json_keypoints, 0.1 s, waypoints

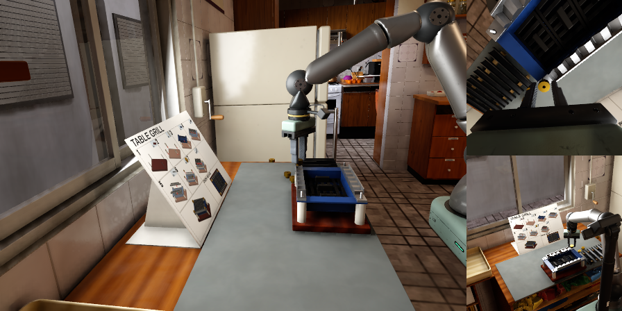R 532 -53 125, 0 0 -100, 60 80 0, 29. Base. Camera 568 865 410, 17 -94 -29, -98 -17 -5
{"arm": {"points": [532.6, -53.3, 245.0, 517.3, -73.0, 125.1, 546.8, -33.6, 124.9]}, "base": [0.0, 0.0, 0.000]}

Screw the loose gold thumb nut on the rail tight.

{"arm": {"points": [532.9, -53.6, 245.5, 517.6, -73.1, 125.6, 547.3, -33.8, 125.5]}, "base": [0.3, 0.0, 0.000]}
